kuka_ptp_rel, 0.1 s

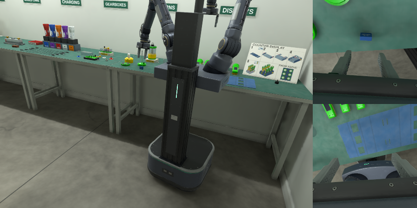R joints -37 31 19 74 -21 93 56, 373 56 1183, 0 0 -100, 0 -100 0, 110. L joints 56 15 -11 113 -26 43 -46, 152 533 889, -23 0 -97, 0 -100 1, 56. Torso joints 529. Base. Camera -1279 -462 1266, 78 45 -43, 52 -85 5

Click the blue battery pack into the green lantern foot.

R: PTP_REL {A1 0.01, A2 -0.06, A3 0.01, A4 0.07, A5 0.01, A6 -0.03, A7 0.01}
L: PTP_REL {A1 0.31, A2 1.36, A3 -0.22, A4 0.12, A5 -0.32, A6 -1.56, A7 0.36}
